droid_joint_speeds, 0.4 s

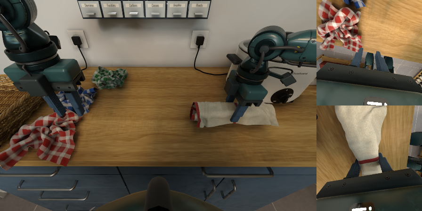R joints 120 53 -114 112 -74 83 -35, 421 -234 955, 1 0 -100, -100 1 -1, 49. L joints 123 57 -99 122 -65 96 -114, 349 216 1031, 0 0 -100, 1 -100 0, 36. Torso joints 324. Base. Head 0 42. Camera 113 0 1259, 74 0 -67, 0 -100 0

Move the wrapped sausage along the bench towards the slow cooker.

[0.07, 0.34, -0.13, 0.02, -0.10, 0.04, -0.32, 0.57, 0.00, 0.00, 0.00, 0.00, 0.00, 0.00, 0.00, 0.67, 0.000, 0.000, 0.000, 0.000, 0.00, 0.00]
